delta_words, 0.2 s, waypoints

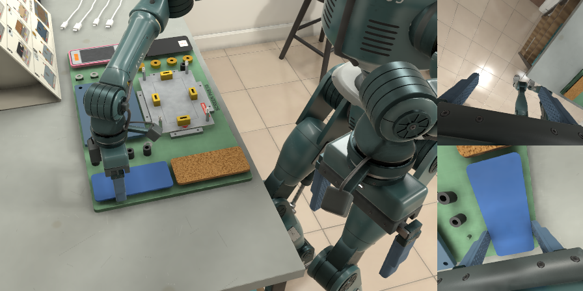R -181 812 723, 0 100 -1, 30 -1 -96, 76. L 184 523 389, 0 100 0, -58 0 81, 110. Base. Camera 842, 2 70 72, 100 -3 0

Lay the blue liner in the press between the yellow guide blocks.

R right 0 close 12
